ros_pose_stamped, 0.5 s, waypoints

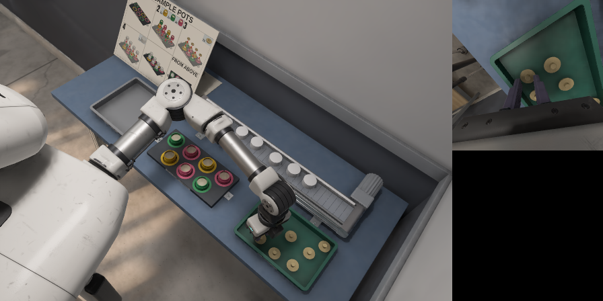R 457 -420 45, 0 1 -100, 83 -56 -1, 24. Base. Camera 39 -418 1004, 54 18 -82, 42 -91 8
pose: {position: {x: 0.4569, y: -0.4196, z: 0.0452}, orientation: {x: -0.882, y: -0.471, z: 0.000, w: 0.004}}
gripper: {position: 0.0243}
base: {forward: 0.0000, left: 0.0000, turn_left: 0.000}

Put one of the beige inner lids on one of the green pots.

pose: {position: {x: 0.4560, y: -0.4212, z: 0.0252}, orientation: {x: -0.882, y: -0.471, z: 0.000, w: 0.004}}
